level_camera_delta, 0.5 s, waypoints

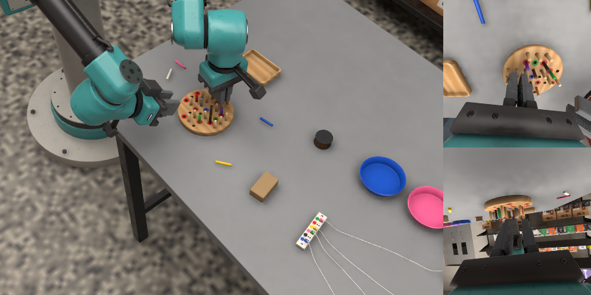R -67 918 755, 67 58 46, -57 0 82, 20. L 49 935 799, -1 100 -1, -83 -1 -56, 5. Camera 990, 4 82 57, 100 -5 0

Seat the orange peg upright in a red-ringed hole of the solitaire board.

R500500500500500501500 L500503500501500499515
